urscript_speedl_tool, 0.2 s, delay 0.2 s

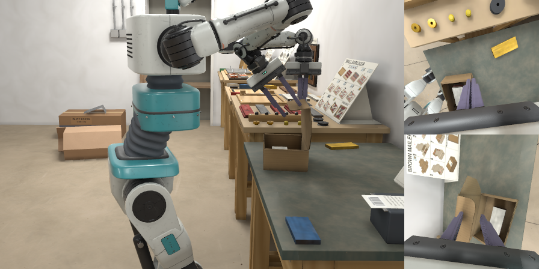R 301 243 1407, 62 79 -7, -78 62 8, 50. L 384 267 1597, -1 99 -16, 99 -1 -11, 2. Base. Camera 1225, 0 23 97, 100 0 0

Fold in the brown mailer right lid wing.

speedl(in_tool([0.053, 0.009, -0.093, -0.40, -0.05, 0.02]), a=5) # right
rq_move(156) # right
speedl(in_tool([0.000, 0.000, 0.000, 0.00, 0.00, 0.00]), a=5) # left
rq_move(255) # left
set_base([0.000, 0.000, 0.00])
